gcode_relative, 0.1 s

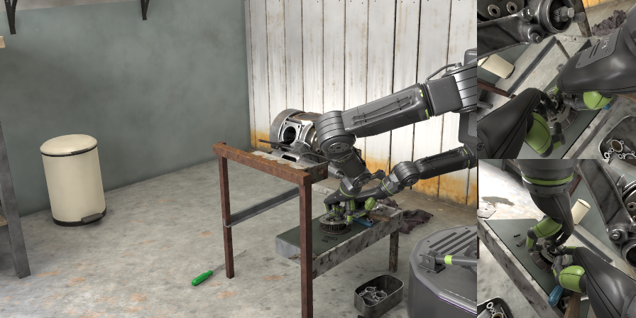R 444 96 259, 10 20 -97, 90 41 17, 0, tips 33 78 95, 29 110 121, 5 40 64, -10 37 59, -22 37 55. L 458 164 272, -6 3 -100, -97 22 7, 8, tips 17 -31 106, 18 -62 109, 6 -45 63, -10 -43 56, -22 -42 51. Camera -632 1402 1060, 75 -57 -32, -62 -78 -5

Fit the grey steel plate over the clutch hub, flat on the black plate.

T1 M100 (index) 0.1 0.1 -1.9
T2 G91 G1 X-0.2 Y0.1 Z-1.0 A0.0 B0.0 C0.0 S0.0
